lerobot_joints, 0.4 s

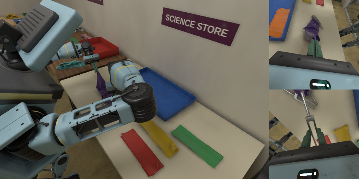R joints 137 31 -105 107 103 -79 7, 472 -109 144, -1 2 -100, 92 -40 -2, 22. L joints 90 50 -52 76 123 -89 -79, 550 258 137, -14 -81 -57, -98 18 -1, 2. Torso joints 368. Base. Camera 119 -638 714, 53 58 -62, 75 -66 2
{"right_j1.pos": 136.6, "right_j2.pos": 30.7, "right_j3.pos": -104.8, "right_j4.pos": 107.3, "right_j5.pos": 103.1, "right_j6.pos": -79.0, "right_j7.pos": 7.0, "right_grip.pos": 20, "left_j1.pos": 90.0, "left_j2.pos": 50.3, "left_j3.pos": -51.6, "left_j4.pos": 76.1, "left_j5.pos": 122.7, "left_j6.pos": -88.9, "left_j7.pos": -78.9, "left_grip.pos": 1, "t1.pos": 368.0, "forward.pos": 0.0, "left.pos": 0.0, "turn_left.pos": 0.0}

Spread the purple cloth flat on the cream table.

{"right_j1.pos": 135.4, "right_j2.pos": 25.9, "right_j3.pos": -104.8, "right_j4.pos": 100.0, "right_j5.pos": 103.1, "right_j6.pos": -80.1, "right_j7.pos": 0.1, "right_grip.pos": 12, "left_j1.pos": 94.4, "left_j2.pos": 51.7, "left_j3.pos": -53.2, "left_j4.pos": 80.6, "left_j5.pos": 123.1, "left_j6.pos": -88.2, "left_j7.pos": -72.9, "left_grip.pos": 0, "t1.pos": 367.4, "forward.pos": 0.0, "left.pos": 0.0, "turn_left.pos": 0.0}
